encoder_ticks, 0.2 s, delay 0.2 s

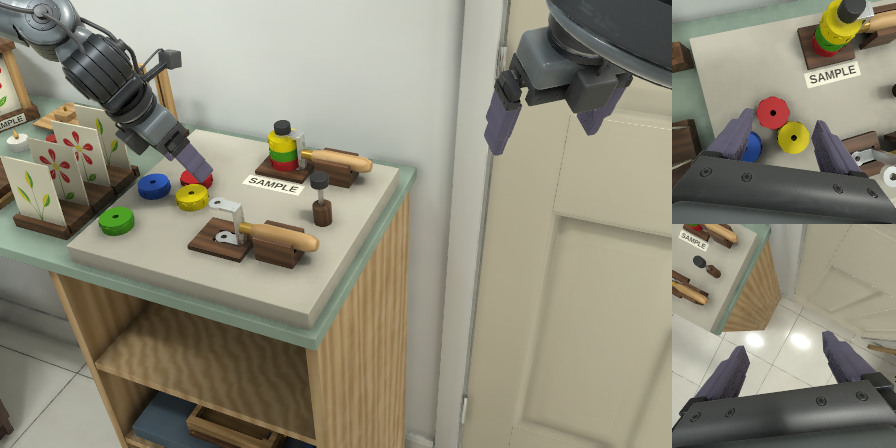R joints -43 71 34 110 -65 -6 -124, 364 -490 1148, 31 20 -93, 61 -79 3, 94. L joints 42 27 -90 91 -27 -49 -88, 438 30 953, 41 -19 -89, -42 -91 0, 76. Torso joints 689. Base. Camera -272 -550 1514, 71 34 -62, 39 -92 -5
1557,2857,2436,3304,1305,1976,635,94,2531,2354,1027,3080,1737,1490,1049,76,689,0,0,2048

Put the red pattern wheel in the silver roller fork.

1556,2857,2436,3304,1304,1976,635,94,2494,2312,1076,3016,1744,1419,1144,76,689,0,0,2048
